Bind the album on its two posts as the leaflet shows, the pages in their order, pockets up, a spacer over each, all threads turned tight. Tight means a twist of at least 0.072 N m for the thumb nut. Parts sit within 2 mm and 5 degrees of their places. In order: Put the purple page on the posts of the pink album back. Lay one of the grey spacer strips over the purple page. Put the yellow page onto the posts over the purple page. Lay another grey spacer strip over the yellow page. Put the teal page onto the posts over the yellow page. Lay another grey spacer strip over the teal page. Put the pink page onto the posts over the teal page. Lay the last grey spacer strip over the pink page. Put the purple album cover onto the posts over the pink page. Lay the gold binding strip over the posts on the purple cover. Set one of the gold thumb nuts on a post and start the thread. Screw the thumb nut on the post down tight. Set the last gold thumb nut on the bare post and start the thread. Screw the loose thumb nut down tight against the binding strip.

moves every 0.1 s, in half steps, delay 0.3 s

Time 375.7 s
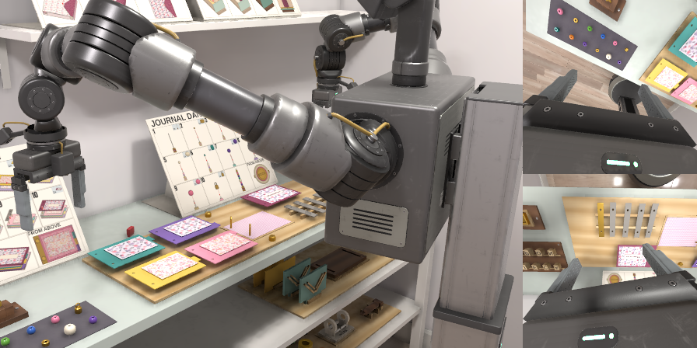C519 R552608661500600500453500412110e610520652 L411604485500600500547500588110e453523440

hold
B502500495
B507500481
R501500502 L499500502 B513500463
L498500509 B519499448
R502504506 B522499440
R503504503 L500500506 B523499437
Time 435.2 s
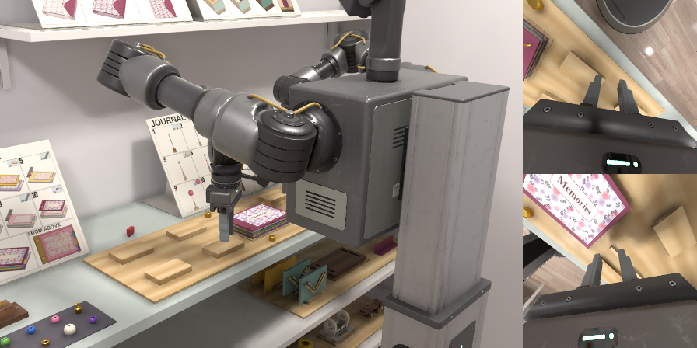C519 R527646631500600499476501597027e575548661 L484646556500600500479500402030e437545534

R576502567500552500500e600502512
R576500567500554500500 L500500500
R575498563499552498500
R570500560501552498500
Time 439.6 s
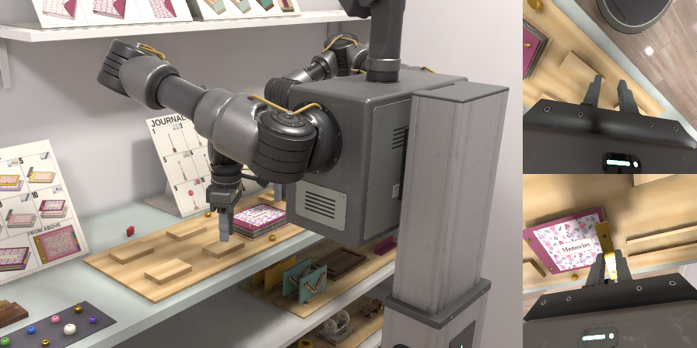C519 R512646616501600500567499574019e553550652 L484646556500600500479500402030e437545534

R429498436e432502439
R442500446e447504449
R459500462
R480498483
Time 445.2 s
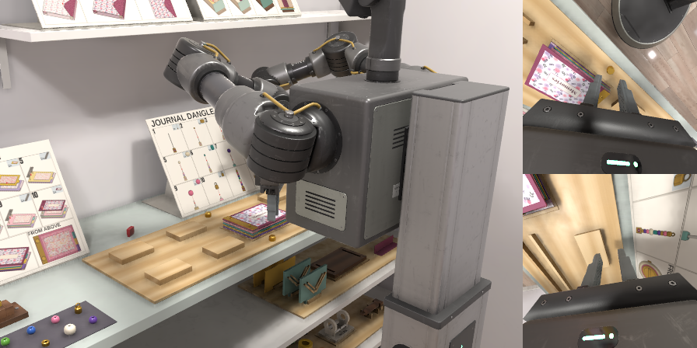C519 R505646666500600500426500567029e560550656 L511646587500600500479500402030e465548561

L499534498
L500522500502500499483
L500512500
hold
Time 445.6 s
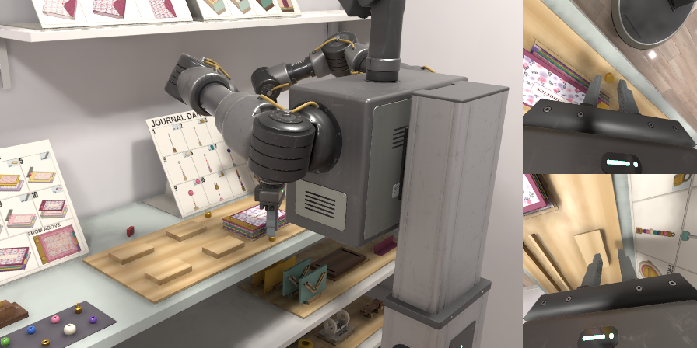C519 R505646666500600500426501567029e560550656 L511659586500600499479499402030e465557562

hold
hold
L499494498
L499482498
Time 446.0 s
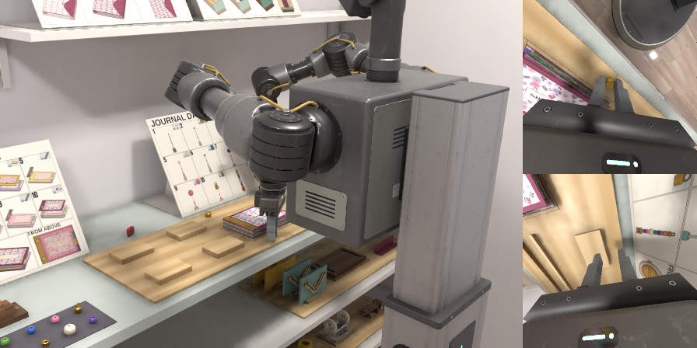C519 R505646666500600500426501567029e560550656 L511660586500600500479500402017e465558562

L500472500
L500470500
L500472500e503472497
L500472500
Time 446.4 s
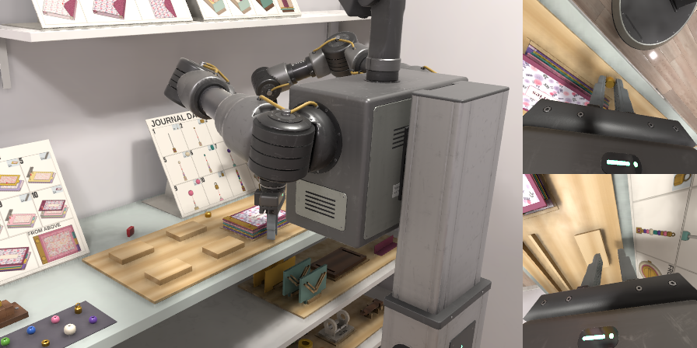C519 R505646666500600500426501567029e560550656 L511656586500600500479500402017e465556562

L498472501498476501500
L494472502500440500500
L489476505500418500500
L481480506500412500500
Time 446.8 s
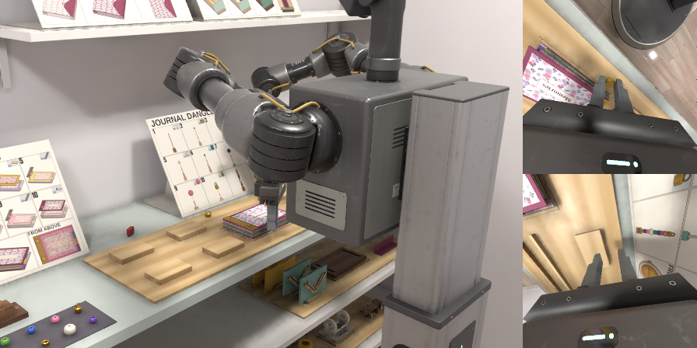C519 R505646666500600500426501567029e560550656 L511651586500600500486500401017e465551561

L477484507500410500500e482500489
L478488509500408500500e482500489
L476492509500410500500
L475494507500410500500e482504489
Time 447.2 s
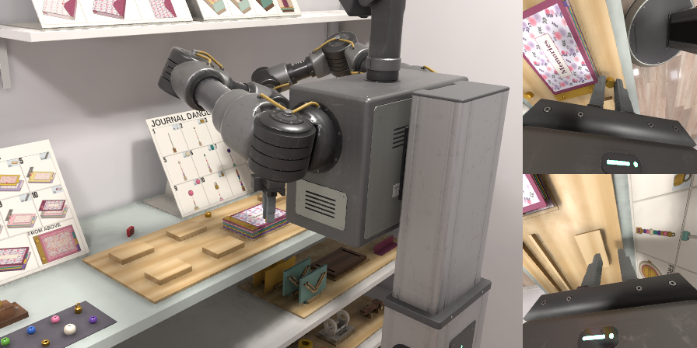C519 R505646666500600500426501567029e560550656 L508647587500600500547500412017e461551559

L473496508500410500500e491486490
L471496509500410500500e489492491
L474496510500410500500e484504490
L476498509500412500500e483514491
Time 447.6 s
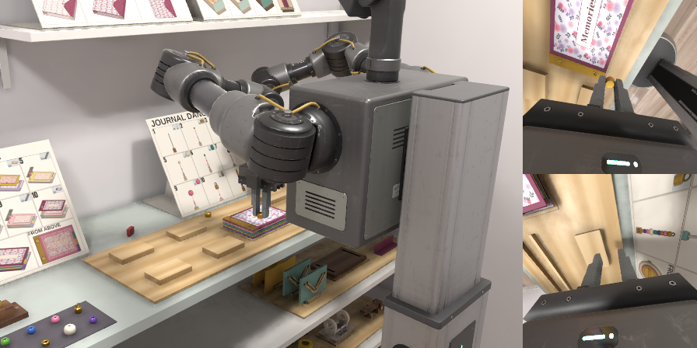C519 R505646666500600500426501567029e560550656 L502646589500600500591500459017e458551557

L479500506500432500500e488512493
L490500503500468500500
R500500500
hold
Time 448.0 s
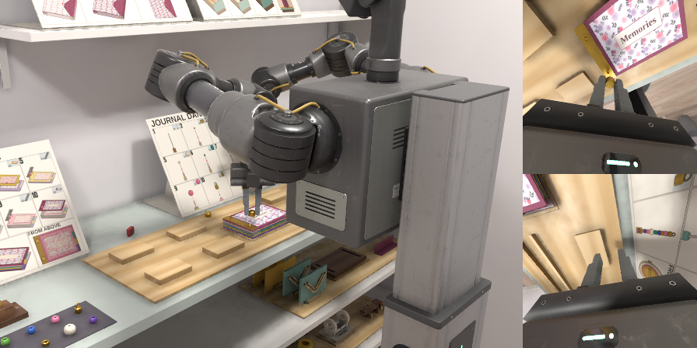C519 R505646666500600500426501567029e560550656 L497645591500600500598500521017e455552555

L500498500500500500500
hold
hold
hold
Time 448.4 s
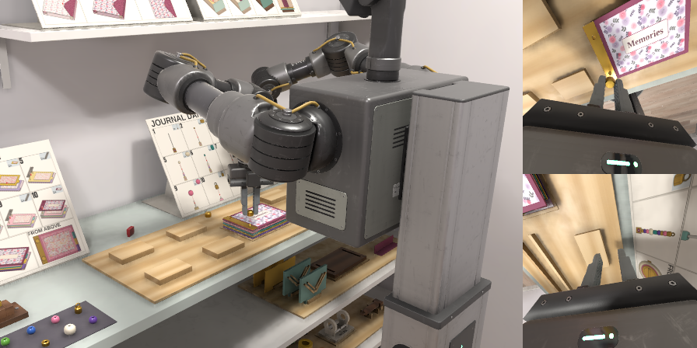C519 R505646666500600500426501567029e560550656 L497645591500600500598500522017e455552555

L501498502
hold
L500500500
hold
R497500497 L499504498
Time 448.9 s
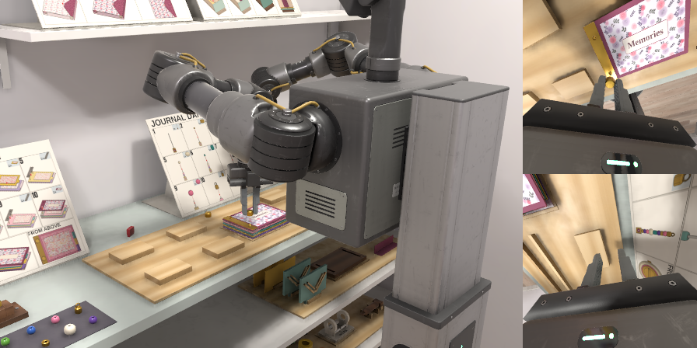C519 R505646666500600500426501567029e560550656 L497645591500600500598500522017e455552555

R490500488 L500518500
R484498482 L501530502
R479498479 L501528502
R481500479 L500520500
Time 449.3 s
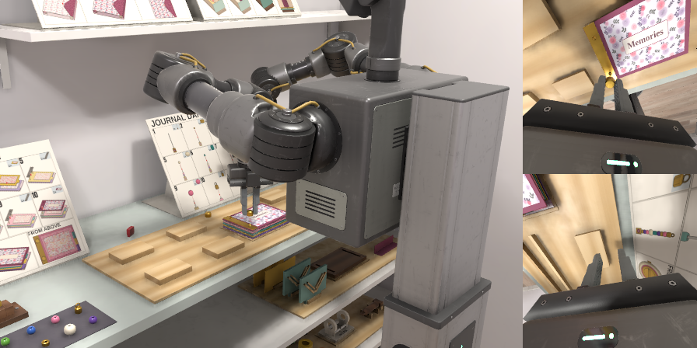C519 R504646665500600500426500567029e559550655 L497646591500600500598500522017e455553555

R490500486 L500512500
L500508500
L500506500
L500506500
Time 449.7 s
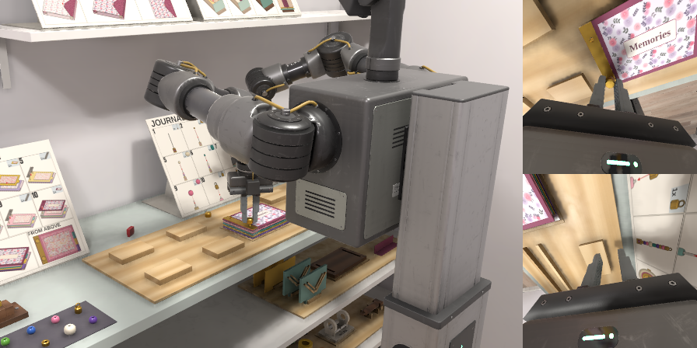C519 R501646661500600500426501567029e556550654 L497651592500600500598500522017e455557556

L500506500
hold
hold
hold
